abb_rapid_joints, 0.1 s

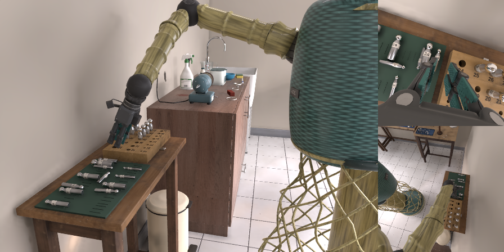R joints 112 34 48 108 69 58 100, 800 -175 101, 41 -15 -90, -32 -95 1, 28. Torso joints 693. Camera 631 942 510, -9 -95 -31, -100 9 0
MoveAbsJ [111.9,33.8,47.5,107.7,69.4,58.3,99.7], vmax, fine, tool0;
g_MoveTo 28.4;
Set_torso [693.4];

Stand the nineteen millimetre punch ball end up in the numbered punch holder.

MoveAbsJ [109.1,30.3,50.8,98.6,84.0,57.3,87.9], vmax, fine, tool0;
